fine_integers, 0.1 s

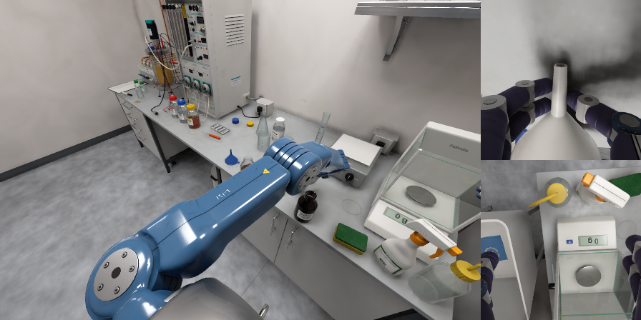R 663 -225 337, 1 0 -100, 0 100 0, 126, tips 0 -75 146, 12 74 147, -12 74 147. L 691 264 28, 2 55 -84, -76 -54 -37, 11, tips 0 13 145, 12 -15 146, -12 -16 147. Camera 139 58 645, 53 52 -67, 69 -72 -1
66267,-22500,33691,-10,31280,12,12610,0,-7488,14559,1151,7362,14675,-1151,7362,14675,69115,26376,2796,-23488,10845,2938,1149,0,1294,14501,1151,-1530,14619,-1152,-1599,14654

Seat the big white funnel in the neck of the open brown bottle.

66214,-22500,33637,-9,31293,13,12610,0,-7487,14560,1152,7360,14675,-1152,7360,14675,69196,26392,2947,-23483,10855,2900,0,0,-218,13798,1151,-320,14091,-1151,-119,14063
